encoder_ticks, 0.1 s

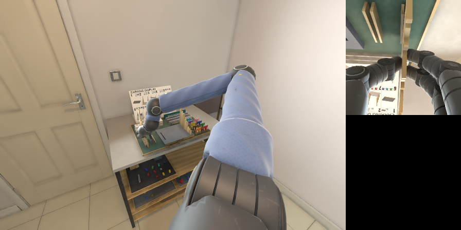R joints 1 100 -14 132 -58 -44 69, 613 -647 105, 59 -40 -71, 57 82 1, 0, tips 0 -11 176, 15 11 177, -15 11 178. Torso joints 610. Base. Head -62 28. Camera 96 -90 653, 41 -77 -48, -88 -47 0
2061,3191,1885,3548,1388,1546,2831,0,0,-11,176,15,11,177,-15,11,178,610,0,0,2048,1342,2371

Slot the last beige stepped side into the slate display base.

2136,3271,1739,3555,1547,1570,2791,0,0,15,161,15,-9,167,-15,-10,168,611,0,0,2048,1343,2371
